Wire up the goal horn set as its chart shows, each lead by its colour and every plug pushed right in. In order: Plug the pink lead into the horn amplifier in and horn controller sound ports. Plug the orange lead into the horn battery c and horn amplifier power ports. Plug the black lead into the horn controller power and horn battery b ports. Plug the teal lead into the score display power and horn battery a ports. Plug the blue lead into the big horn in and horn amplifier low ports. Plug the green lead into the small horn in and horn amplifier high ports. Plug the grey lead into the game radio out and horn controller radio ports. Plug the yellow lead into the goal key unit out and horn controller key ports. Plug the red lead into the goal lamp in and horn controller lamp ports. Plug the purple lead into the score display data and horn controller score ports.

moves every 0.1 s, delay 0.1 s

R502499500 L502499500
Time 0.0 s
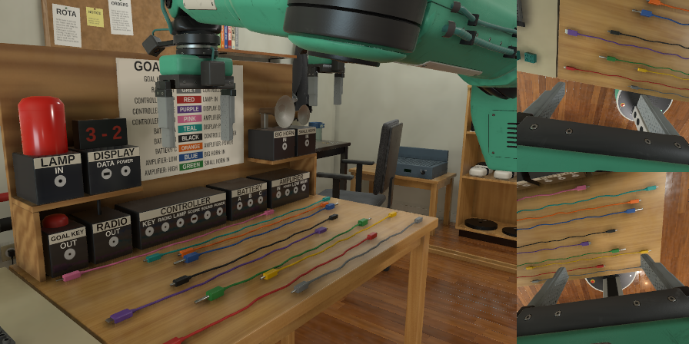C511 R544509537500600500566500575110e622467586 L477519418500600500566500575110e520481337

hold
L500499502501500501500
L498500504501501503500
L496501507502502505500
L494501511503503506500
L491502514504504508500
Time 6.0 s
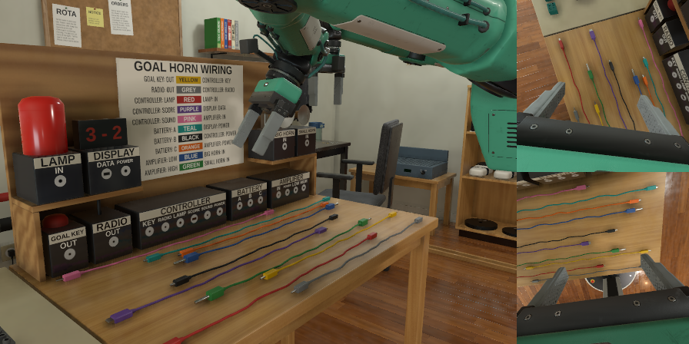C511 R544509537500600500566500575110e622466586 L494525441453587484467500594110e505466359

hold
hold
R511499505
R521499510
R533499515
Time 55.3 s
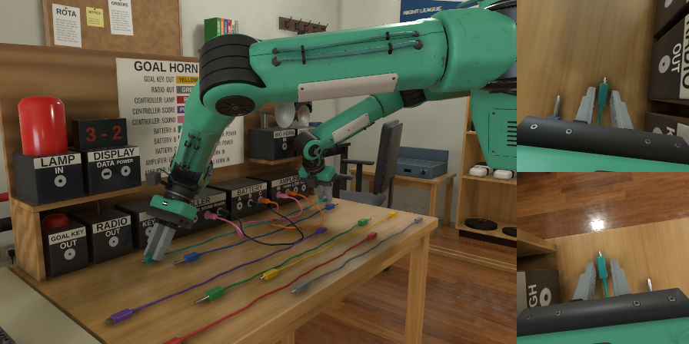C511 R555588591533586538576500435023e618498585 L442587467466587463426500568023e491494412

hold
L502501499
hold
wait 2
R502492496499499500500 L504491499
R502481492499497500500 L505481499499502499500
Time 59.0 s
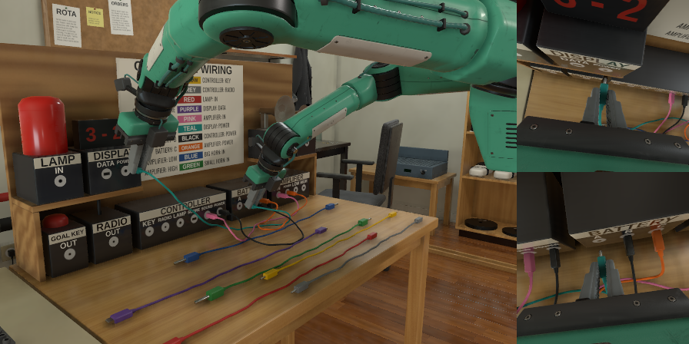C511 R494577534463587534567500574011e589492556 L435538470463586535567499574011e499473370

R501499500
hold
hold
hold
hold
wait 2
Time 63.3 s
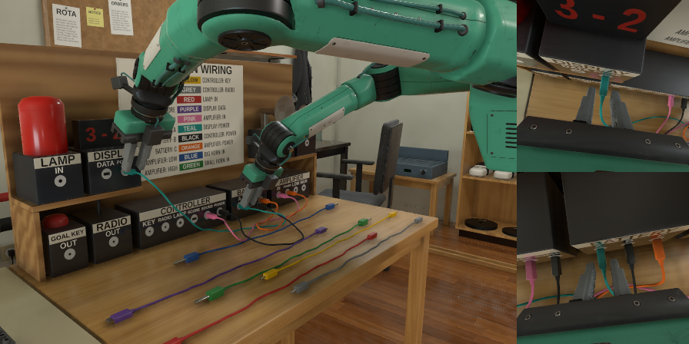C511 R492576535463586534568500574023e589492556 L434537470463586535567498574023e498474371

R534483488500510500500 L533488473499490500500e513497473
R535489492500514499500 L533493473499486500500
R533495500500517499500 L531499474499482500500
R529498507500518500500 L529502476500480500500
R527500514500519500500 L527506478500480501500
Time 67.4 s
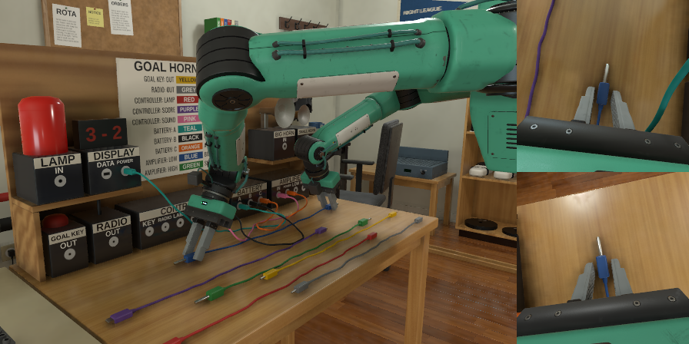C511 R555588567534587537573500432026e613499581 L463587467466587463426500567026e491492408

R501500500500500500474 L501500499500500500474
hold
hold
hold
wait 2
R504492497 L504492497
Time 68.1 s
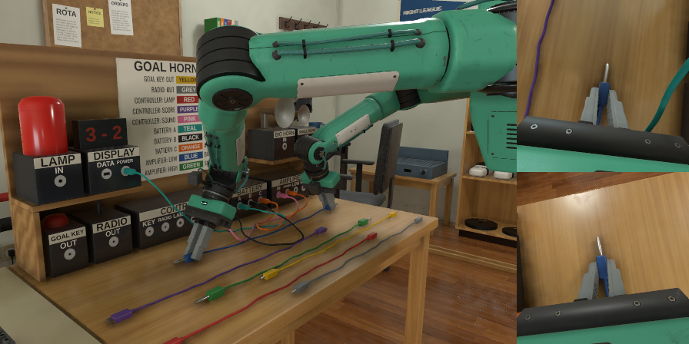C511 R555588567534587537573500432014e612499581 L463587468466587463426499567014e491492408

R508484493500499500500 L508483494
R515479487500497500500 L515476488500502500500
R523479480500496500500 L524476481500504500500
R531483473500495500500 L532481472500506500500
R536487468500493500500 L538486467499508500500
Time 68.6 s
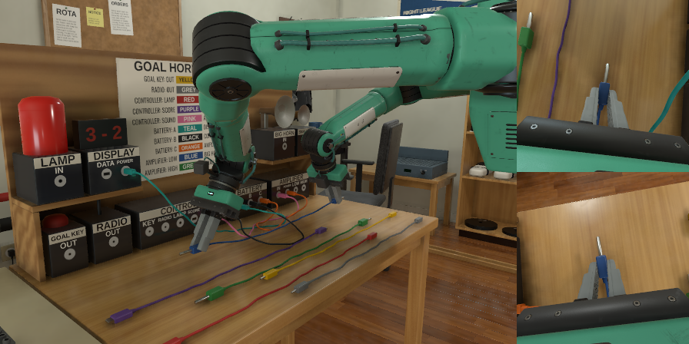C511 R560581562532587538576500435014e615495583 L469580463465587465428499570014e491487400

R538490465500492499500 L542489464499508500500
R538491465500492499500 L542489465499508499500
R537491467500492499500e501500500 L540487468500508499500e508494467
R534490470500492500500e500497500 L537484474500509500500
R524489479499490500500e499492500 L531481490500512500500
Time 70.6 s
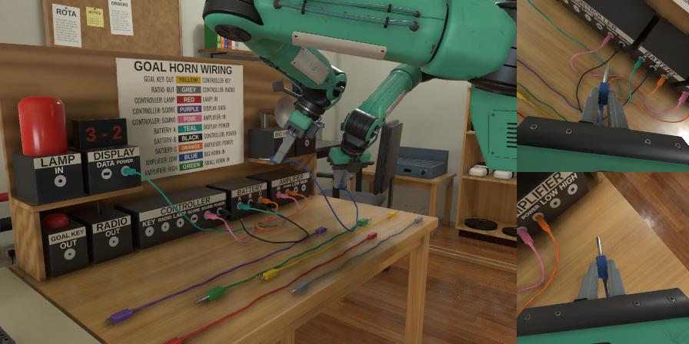C511 R558570563483587546594500535014e629478591 L512539508452586515528499596014e494465423

R479504519500481500500 L512481553501518500500
R480507518500481501500 L511486551501518500500
R480510518500482501500 L511494547501517500500
R481512517500484500500e500504500 L510502541501515500500
R483512514500487500500e497504499 L508508532501512500500
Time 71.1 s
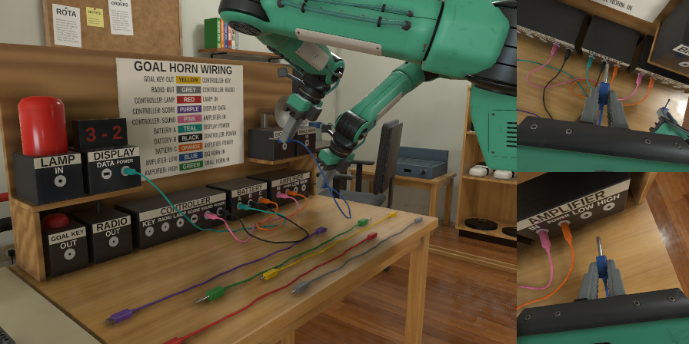C511 R547573573469587538577500563014e633478593 L518531535459586529557499582014e499462439

R486510511500491501500 L506511522500509500500
R493505506500495501500 L503507511500505500500
R499502501500498500500
hold
hold
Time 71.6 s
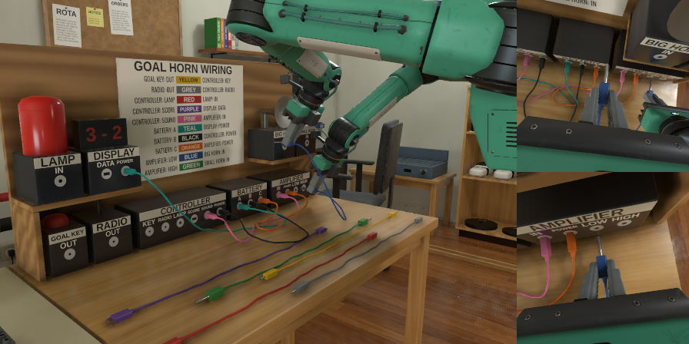C511 R542577579463587533567500574014e633479593 L520535546463586535568499574014e501465446

hold
hold
R500499499
R500499498 L500499498
hold
hold
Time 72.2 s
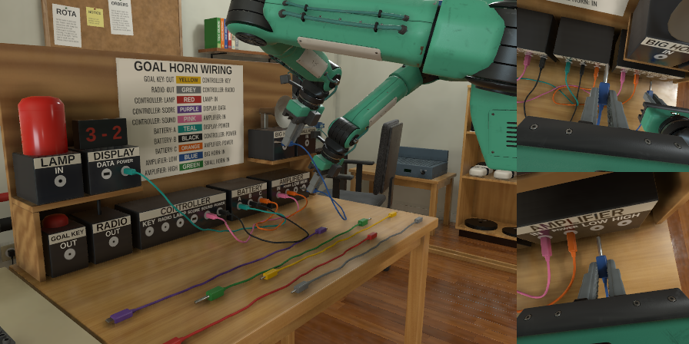C511 R541577579464587533567500574014e632479593 L520535546463586535567499574014e501465446

hold
R497502502
R495505504
R494505504
R495502504
R496501503
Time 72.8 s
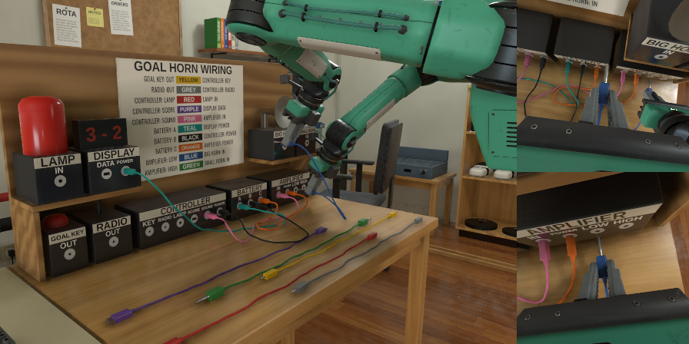C511 R540579580464587533567500574014e631481593 L520535546463586535567499574014e501465445

R498501502
R498500502
R498499502
R498499501
R498499501
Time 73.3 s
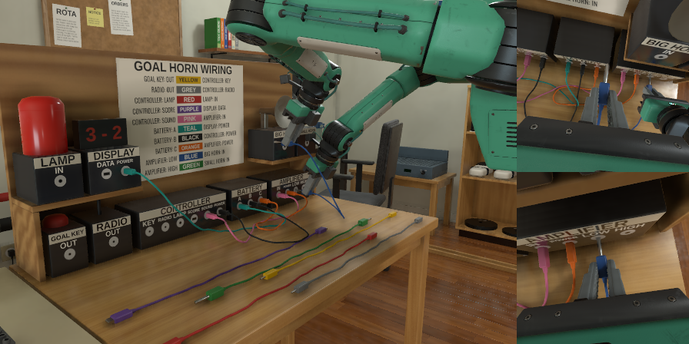C511 R538580582464587533567500574014e630481592 L520535546463586535567499574014e501465445

hold
hold
hold
R496499503
R492499507
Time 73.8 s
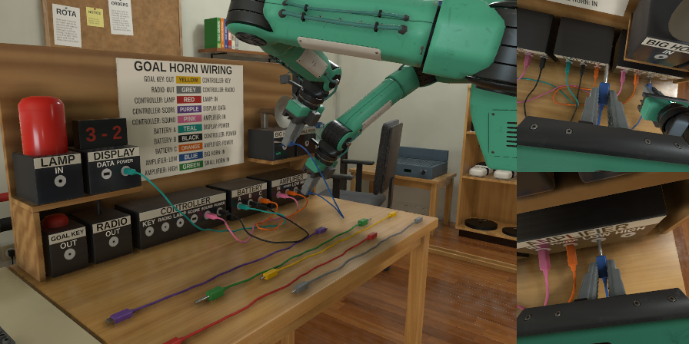C511 R537580582464587533568500574014e630481592 L520535546463586535567499574014e501465445

R490499509
R489500510
R489500510
R487500511
R490500508
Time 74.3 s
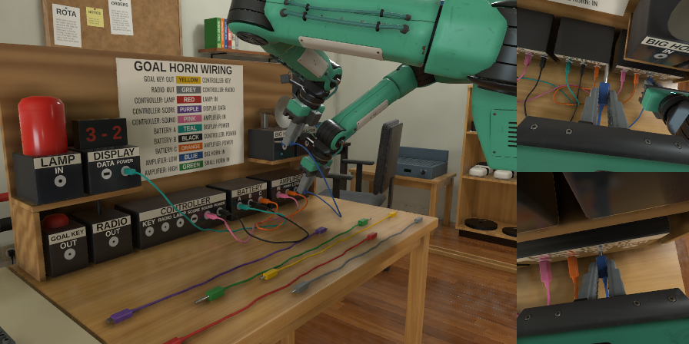C511 R534580586464587533567500574014e628482591 L520534545463586535567499574014e501465445

R494500505
R497500503
R499500501
R501500499
R501500498
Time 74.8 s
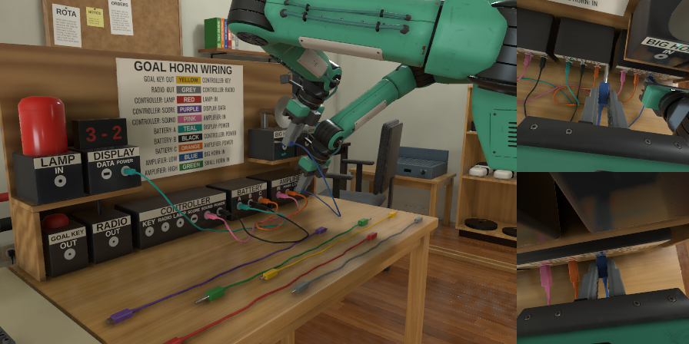C511 R533580586464587533568500574014e628482591 L520535546463586535567499574014e501465445

R501499498
hold
R501499498
hold
R501499498500500500512
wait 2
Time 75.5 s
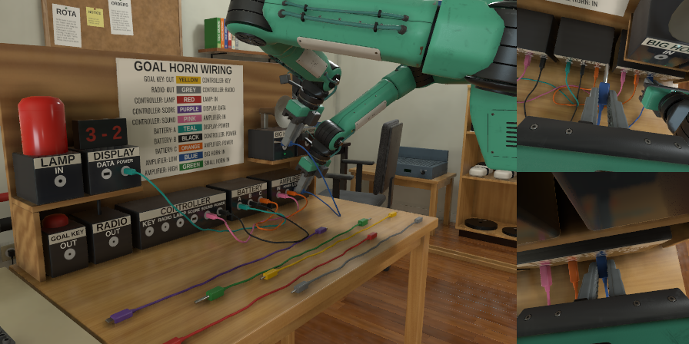C511 R533580586464587533567500574015e628482591 L520535546463586535567499574014e501465445

R501499499
R502498499
R506493495
R512486492 L502500501
R521482492 L506499504
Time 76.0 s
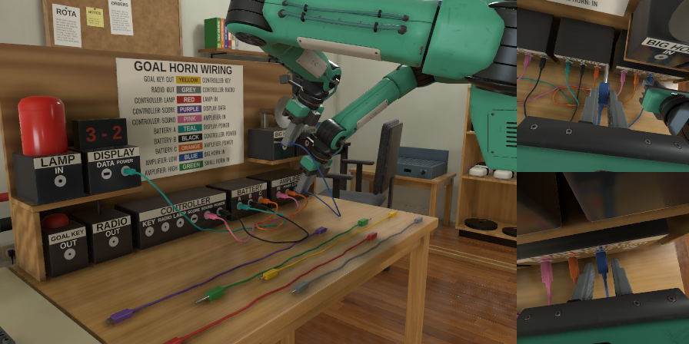C511 R534578585464587533567500574026e629481592 L520535546463586535567499574014e501465445

R529482496500500500485e523485509 L510499509
R537485503e530487511 L516499517
R542488510500500500506 L520500523
R545491514e549503515 L524500527
R544492515500500500511e550507513 L523501527
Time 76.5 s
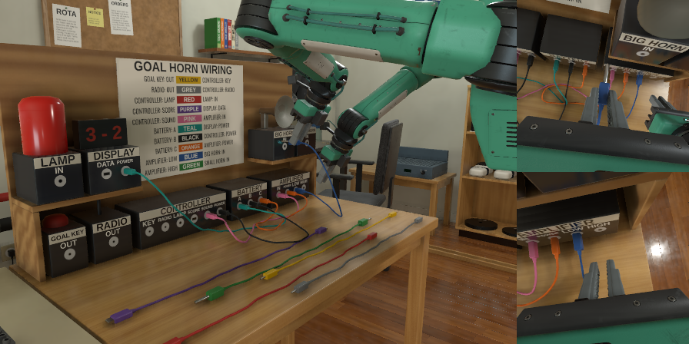C511 R552571586463587533567500574019e643475597 L527535554463586535567499574014e504465453

R539494512 L517503526
R531494508 L509505523501500500500
R521496503 L500507517
R513498500 L495506512
R506499498 L496503506
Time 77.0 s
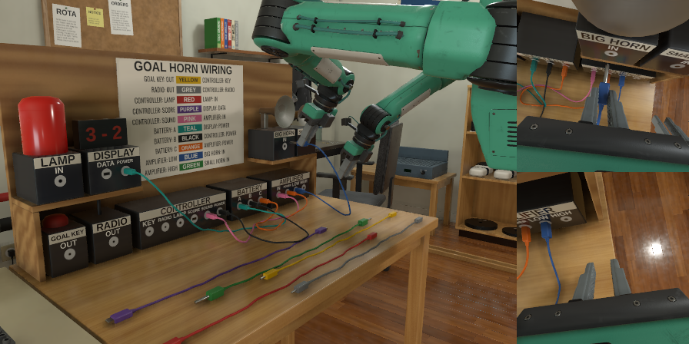C511 R568568591463587533567500574023e664476601 L532538566463586535567499574014e511468466

hold
hold
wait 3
L500499498
hold
hold
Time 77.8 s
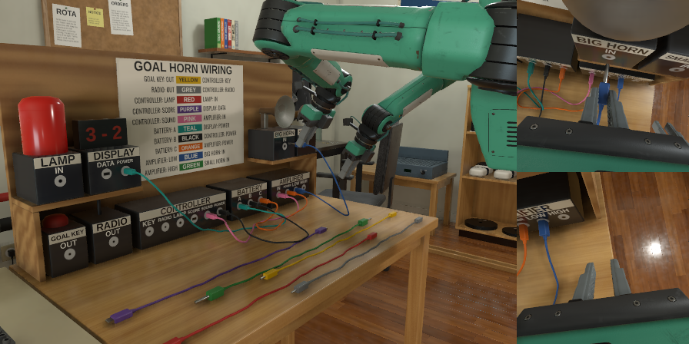C511 R569568591464587533567500574023e665476601 L532538567463586535567499574014e512469467

L498502501
L496505504
L495506505
L495503504
L496501502
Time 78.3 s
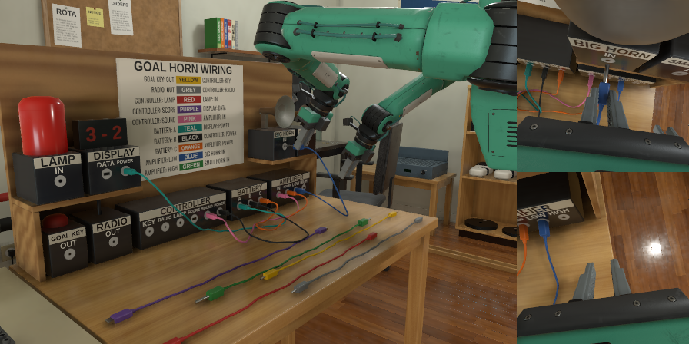C511 R569568591464587533567500574023e665476601 L530541569463586535567499574014e512471468

L497500501
L497500501
L497500501
L498499501
L497499501
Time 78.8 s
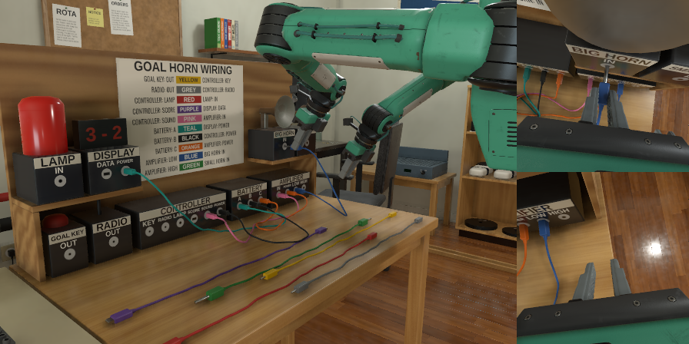C511 R569568591463587533567500574023e665476601 L528541571463586535567499574014e513472468

hold
hold
hold
L497499502
L493499505
L490499507
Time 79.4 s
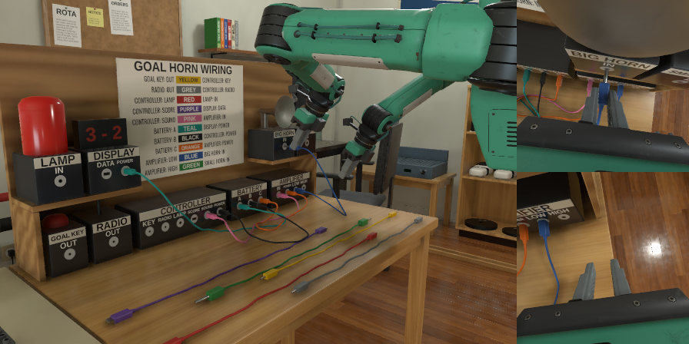C511 R569568591464587533567500574023e665476601 L527541572463586535568499574014e513472468

L488499509
L488499509
L486500510
L487500510
L492499505
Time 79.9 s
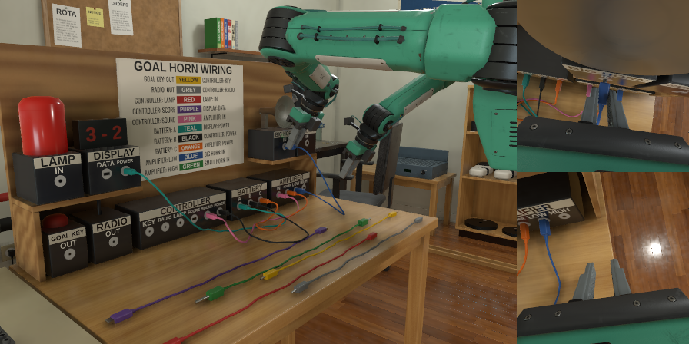C511 R569568590463587533567500574023e665476601 L524541575463586535567499574014e514473470

L496499502
L499499499
L500499498
L501499497
hold
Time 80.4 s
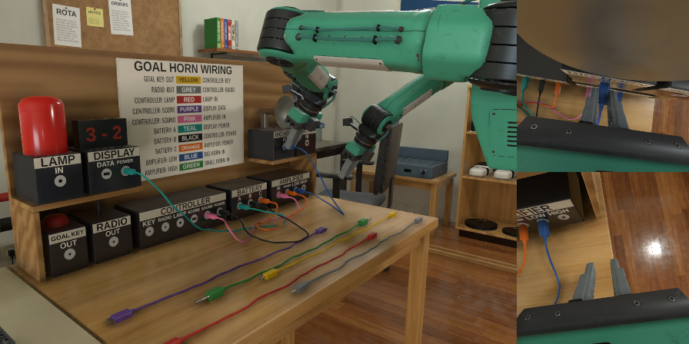C511 R569569591464587533567500574023e665476601 L523541575463586535567499574014e514473470

hold
hold
hold
L501499497500500500512
hold
hold
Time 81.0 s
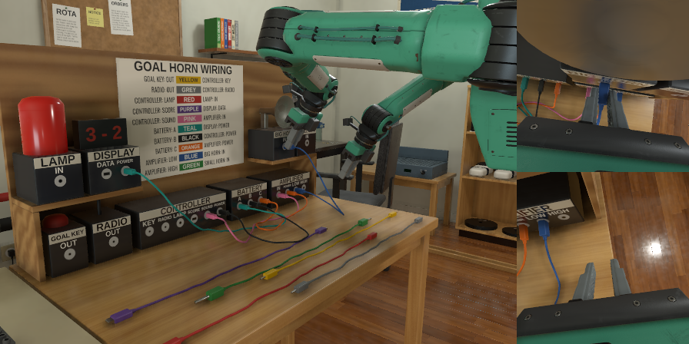C511 R569568591464587533567500574023e665476601 L523541575463586536568499574015e514473470

hold
L504495496
R501499498 L510489490
R502499497500502500500 L517484482500499500500
R503499495500503500500 L524483474500497500500
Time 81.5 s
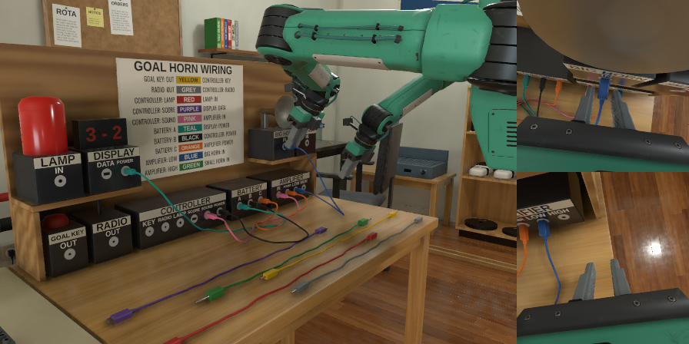C511 R569569591464587533567500574023e665476601 L525539573463586535568499574026e513471469

R504499493500504500500 L530486466500495500500
R505499492500505500500 L534492461500492500500
R506499491500506500500 L536497457500489500500e502488498
R507499490500507500500 L537502456500487500500
R508499488500508500500 L538505455500486500500
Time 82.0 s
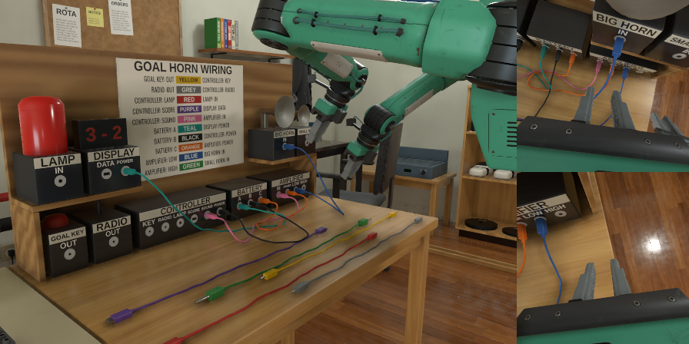C511 R571568588466587536573500568023e665477601 L541534556459586531559499581026e512464465

R509499487501508500500 L538509455500485500500
R509499486501509500500 L532511455500485500500
R510499486500510500500 L523512455500485500500
R511500485500510500500e490500499 L508513454499485500500
R511500485500511500500e490502499 L492513453499485500500
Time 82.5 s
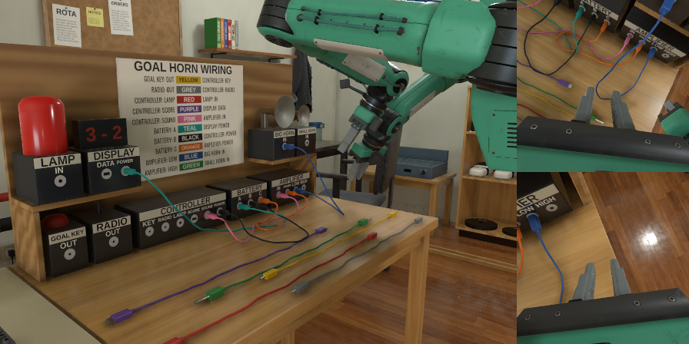C511 R576568582472587541583500556023e662479601 L557539534453586520537498593026e514464467

R511499483500511500500e490504499 L478513452500485500500
R512500483500512499500e489505499 L469513453500485500500
R512499482500512499500 L465513453500485500500
R512500481501513500500 L465513453499485499500
R512500479501513500500 L465513453499486499500
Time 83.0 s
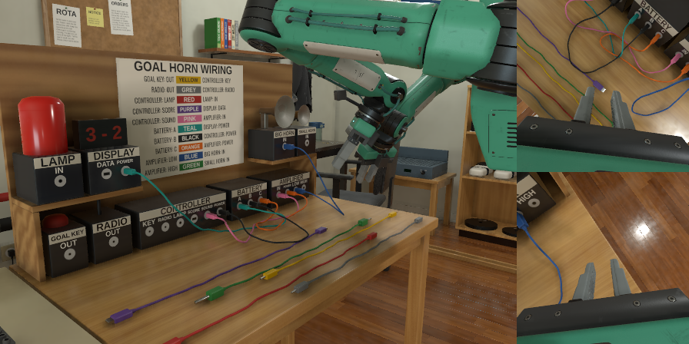C511 R582569574481587545592500538023e657480600 L546546510449586507511498599026e504467454

R511500479500513500500 L466512453500486500500
R509499478500514500500 L466512454500485501500
R508499476500515500500 L465512454499485500500
R505500476500515500500 L465513454499485500500e488505450
R501500476500515500500 L465513453500486500500
